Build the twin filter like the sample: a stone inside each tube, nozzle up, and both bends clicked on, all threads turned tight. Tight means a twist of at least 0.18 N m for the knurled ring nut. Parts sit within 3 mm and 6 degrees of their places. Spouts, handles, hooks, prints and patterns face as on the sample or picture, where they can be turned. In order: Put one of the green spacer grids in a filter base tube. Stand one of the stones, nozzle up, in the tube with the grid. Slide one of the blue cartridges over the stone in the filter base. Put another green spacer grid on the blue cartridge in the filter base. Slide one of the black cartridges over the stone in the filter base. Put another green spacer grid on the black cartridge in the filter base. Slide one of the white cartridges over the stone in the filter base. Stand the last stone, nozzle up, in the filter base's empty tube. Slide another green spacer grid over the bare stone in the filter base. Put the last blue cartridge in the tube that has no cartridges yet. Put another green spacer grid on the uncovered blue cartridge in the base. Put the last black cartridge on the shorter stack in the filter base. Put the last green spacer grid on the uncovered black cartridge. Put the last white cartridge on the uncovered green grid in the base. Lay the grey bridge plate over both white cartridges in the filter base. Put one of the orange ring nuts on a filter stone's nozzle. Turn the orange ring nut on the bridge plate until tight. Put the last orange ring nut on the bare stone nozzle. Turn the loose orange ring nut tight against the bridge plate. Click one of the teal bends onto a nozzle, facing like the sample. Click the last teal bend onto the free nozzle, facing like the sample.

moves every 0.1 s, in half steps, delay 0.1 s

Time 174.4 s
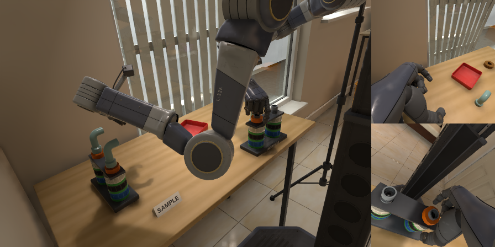C527 R556597444500600500551500414048t515503624i515591626m507543569r490541560l478540554e597530511 L458580422552580531552500414043t515493620i515414620m506457574r490460566l479461560e508567350

R497502507i500501500r500500502l500500502e497494501
R499502508r500500502e497494501
R499502506
R498502505r500499501l501500501
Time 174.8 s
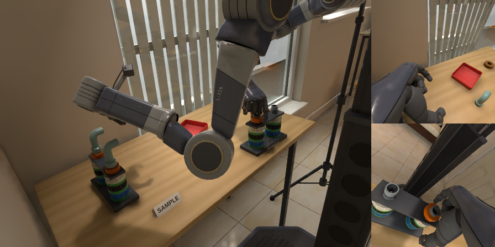C527 R555597446500600500551500414052t515501624i515593625m507543574r490541564l478540558e597530511 L458580422552580531552500414043t515493620i515414620m506457574r490460566l479461560e508567350

R498500504r500499501
R497500503
R481500503r500500501l500499501
R465498504
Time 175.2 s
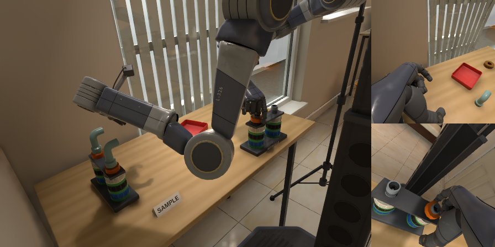C527 R554597447500600500551500414053t515500624i515593625m507543574r490540565l479540559e596530511 L458580422552580531552500414043t515493620i515414620m506457574r490460566l479461560e508567350

R461498513
R466500522i500496500
R478500534i500493501e493490501
R494500543i501493501e506488507 L504498502
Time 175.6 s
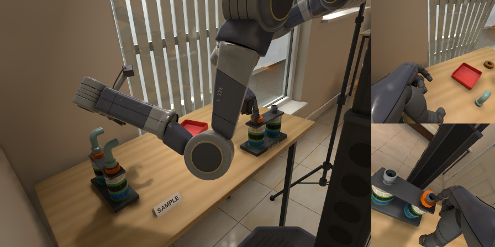C527 R546597449500600500551500414055t515500624i514598624m507543574r490540566l479539560e591530509 L458580421552580531552500414043t515493620i515414620m506457574r490460566l479461560e508567350

R514500543i502494501e521492512
R528500536i503496501e529492513
R539500521i503499501
R543500506i502501500
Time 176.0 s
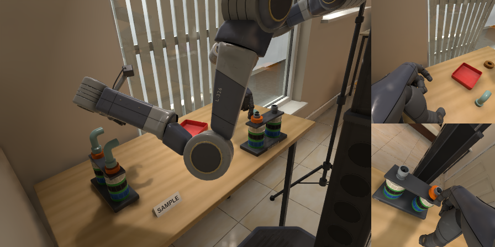C527 R546597458500600500551500414051t515500624i514589625m507543574r490540566l479539560e595528512 L458581422552580531552500414043t515493620i515414620m506457574r490460566l479461560e508568350

R541500492i500503500
R536500479i499504499
R523498468
R510498463i499504499
